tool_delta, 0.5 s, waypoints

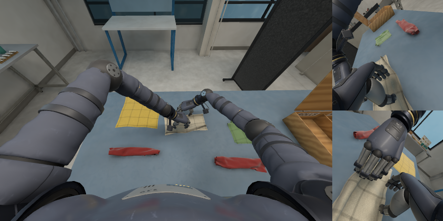R 135 671 443, 0 100 1, -100 0 0, 52, tips 15 13 124, 21 80 126, 4 81 125, -13 81 122, -28 83 109. L 94 655 337, 0 100 0, -99 0 -11, 52, tips 14 -13 125, 21 -80 125, 4 -80 125, -13 -81 122, -27 -83 109. Base. Head 0 54. Camera 714, 0 81 58, 100 0 0

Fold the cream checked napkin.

R500507503500501494499t500500500i500500500m500500500r500499500l500499500 L501459515500500508501t500500500i500500500m500500500r500500500l500500500 B500500500 E500500
